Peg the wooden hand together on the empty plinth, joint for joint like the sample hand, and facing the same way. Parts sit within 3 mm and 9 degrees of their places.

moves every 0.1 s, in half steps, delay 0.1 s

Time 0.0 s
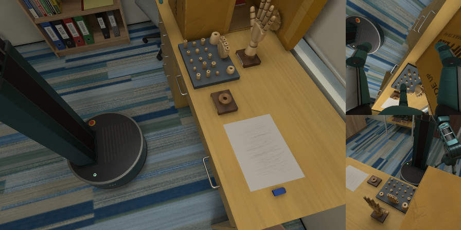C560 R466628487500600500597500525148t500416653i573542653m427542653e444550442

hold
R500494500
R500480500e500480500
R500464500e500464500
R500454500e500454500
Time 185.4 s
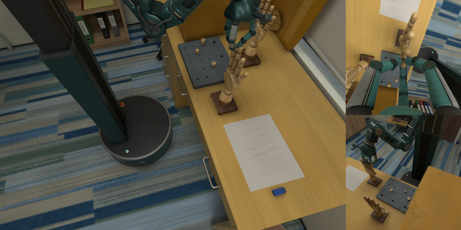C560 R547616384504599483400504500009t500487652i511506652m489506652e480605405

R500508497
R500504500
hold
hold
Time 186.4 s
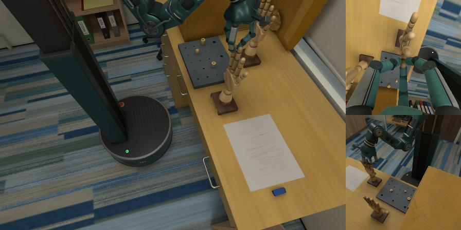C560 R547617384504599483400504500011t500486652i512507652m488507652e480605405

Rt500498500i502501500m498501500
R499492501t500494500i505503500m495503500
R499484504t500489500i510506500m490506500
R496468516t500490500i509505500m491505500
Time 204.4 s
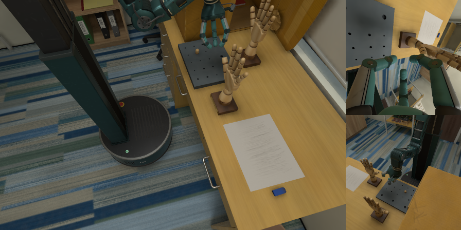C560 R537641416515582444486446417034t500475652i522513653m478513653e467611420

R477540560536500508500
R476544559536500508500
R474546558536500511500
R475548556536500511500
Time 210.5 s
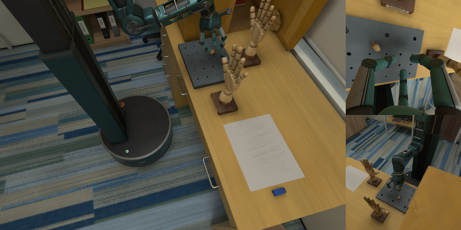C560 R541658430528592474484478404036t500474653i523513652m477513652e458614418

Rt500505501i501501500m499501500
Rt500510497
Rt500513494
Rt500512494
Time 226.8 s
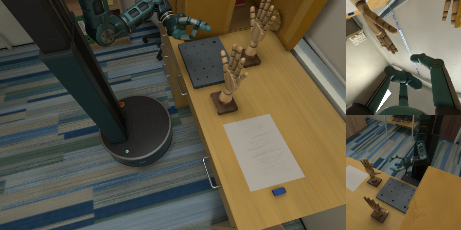C560 R523623411585488448523420555042t500529606i524514653m473515653e430616406

hold
Ri501501500
Rt500500501i502501500
hold
hold
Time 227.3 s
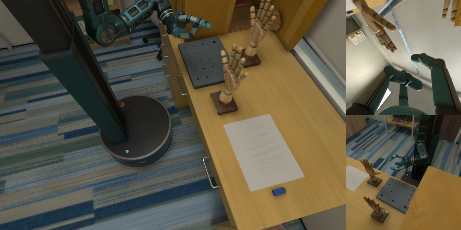C560 R523621411584487448522420556043t500529606i525515653m473515653e430616406

Rt500500499
hold
hold
Rt500500501
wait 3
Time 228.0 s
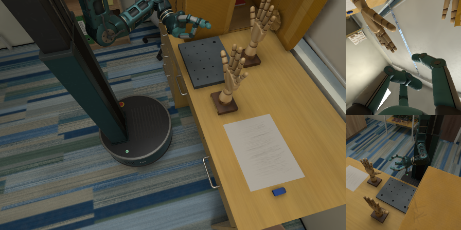C560 R523621411584487448522420556044t500530606i527515653m473515653e430616406

hold
hold
hold
hold
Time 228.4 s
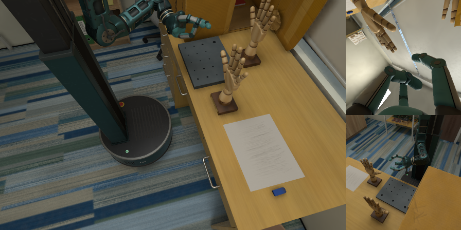C560 R523621411584487448522420556044t500530606i527515653m473515653e430616406

done
